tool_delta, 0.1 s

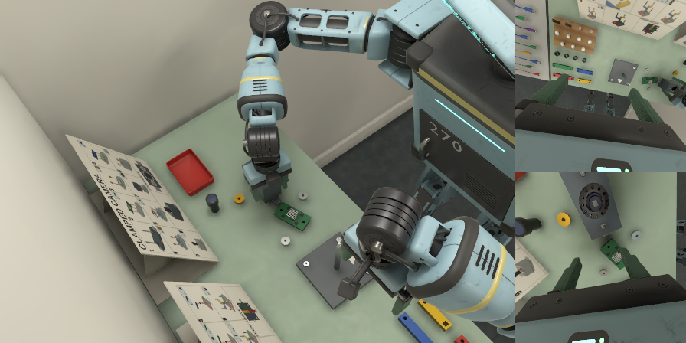R -69 1099 673, 0 100 -1, 90 1 43, 72. L 120 803 305, 0 100 0, -58 0 81, 110. Base. Camera 1208, -8 83 55, 100 9 0

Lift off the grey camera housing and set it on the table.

R545506492500501489500 L500500500 B500500500
